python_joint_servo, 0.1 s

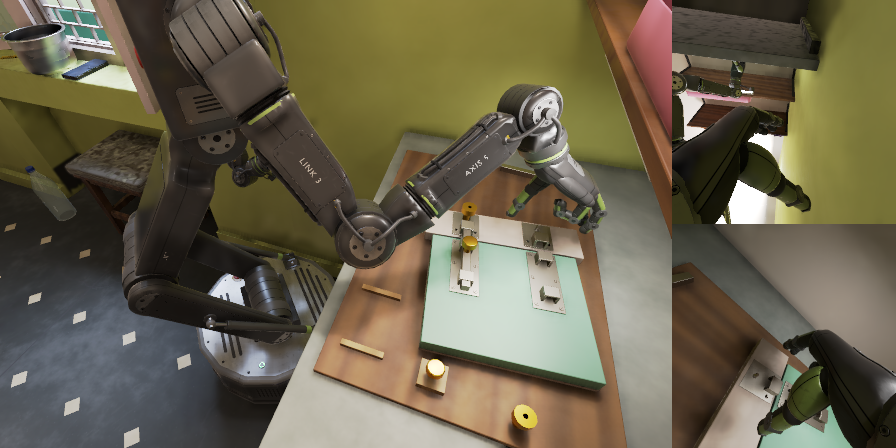R joints 23 31 4 100 8 -95 31, 501 -439 893, -5 -2 -100, 79 -61 -3, 96, tips 15 -12 123, 24 106 124, 7 107 125, -10 40 66, -22 39 59. L joints -5 34 -79 71 -133 -101 25, 228 188 797, 62 28 73, -45 89 3, 96, tips 15 12 123, 21 -106 124, 4 -106 125, -13 -107 122, -28 -104 102. Torso joints 432. Base. Camera -2 -711 1344, 24 65 -72, 92 -38 -3
right.servo_j([0.399, 0.534, 0.064, 1.741, 0.143, -1.664, 0.542])
right.gripper.move(0.096)
right.move_thumb(0.015, -0.012, 0.123)
right.move_index(0.024, 0.106, 0.124)
right.move_middle(0.007, 0.107, 0.125)
right.move_ring(-0.010, 0.040, 0.066)
right.move_little(-0.022, 0.039, 0.059)
left.servo_j([-0.082, 0.587, -1.387, 1.235, -2.318, -1.758, 0.430])
left.gripper.move(0.096)
left.move_thumb(0.015, 0.012, 0.123)
left.move_index(0.021, -0.106, 0.124)
left.move_middle(0.004, -0.106, 0.125)
left.move_ring(-0.013, -0.107, 0.122)
left.move_little(-0.028, -0.104, 0.102)
torso.move(0.432)
base.move(0.000, 0.000, 0.000)

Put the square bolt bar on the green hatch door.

right.servo_j([0.390, 0.535, 0.063, 1.749, 0.149, -1.642, 0.534])
right.move_thumb(0.015, -0.003, 0.124)
right.move_index(0.024, 0.100, 0.125)
right.move_middle(0.007, 0.101, 0.125)
right.move_little(-0.021, 0.039, 0.059)
